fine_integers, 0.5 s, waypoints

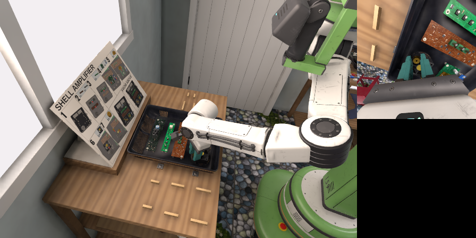R 629 277 53, 0 0 -100, 72 -69 0, 23. Base. Camera 548 789 778, 21 -66 -72, -93 -37 7
62891,27717,5283,28823,12366,8,2348,0,0,0

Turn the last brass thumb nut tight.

62660,28420,7898,28871,12395,196,5948,4,-5,1
